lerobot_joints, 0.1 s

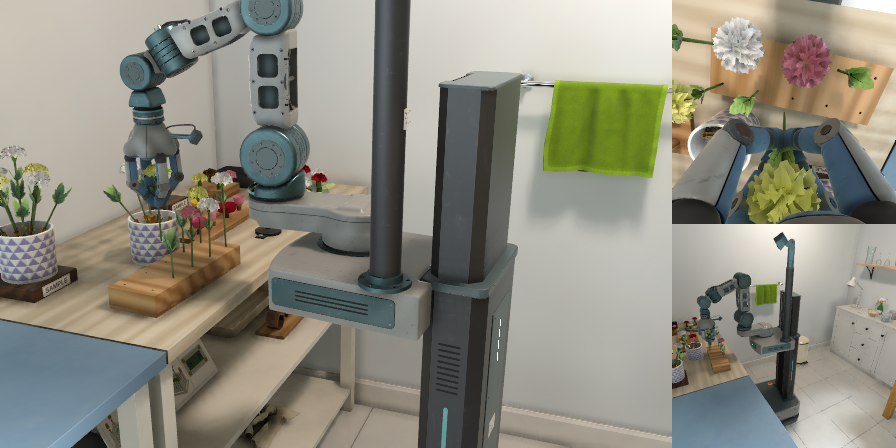R joints -9 -5 -8 129 5 58 -50, 484 68 980, 1 -5 -100, 51 86 -3, 0, tips 0 -9 155, 9 0 155, 0 7 155, -7 0 154. Torso joints 584. Base. Camera -454 1178 1385, 41 -86 -31, -90 -43 1
{"j1.pos": -8.9, "j2.pos": -4.5, "j3.pos": -7.7, "j4.pos": 129.3, "j5.pos": 5.2, "j6.pos": 58.3, "j7.pos": -50.1, "grip.pos": 0, "thumb_x.pos": 0.0, "thumb_y.pos": -9.5, "thumb_z.pos": 155.3, "index_x.pos": 9.3, "index_y.pos": 0.0, "index_z.pos": 154.8, "middle_x.pos": 0.0, "middle_y.pos": 6.7, "middle_z.pos": 154.8, "ring_x.pos": -6.9, "ring_y.pos": 0.0, "ring_z.pos": 154.2, "t1.pos": 583.9, "forward.pos": 0.0, "left.pos": 0.0, "turn_left.pos": 0.0}

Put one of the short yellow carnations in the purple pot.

{"j1.pos": -8.5, "j2.pos": -9.2, "j3.pos": -5.0, "j4.pos": 120.7, "j5.pos": 16.5, "j6.pos": 64.3, "j7.pos": -63.3, "grip.pos": 0, "thumb_x.pos": 0.0, "thumb_y.pos": 10.1, "thumb_z.pos": 143.1, "index_x.pos": -19.6, "index_y.pos": 0.0, "index_z.pos": 133.7, "middle_x.pos": 0.0, "middle_y.pos": -21.3, "middle_z.pos": 133.9, "ring_x.pos": 19.7, "ring_y.pos": 0.0, "ring_z.pos": 133.8, "t1.pos": 583.9, "forward.pos": 0.0, "left.pos": 0.0, "turn_left.pos": 0.0}
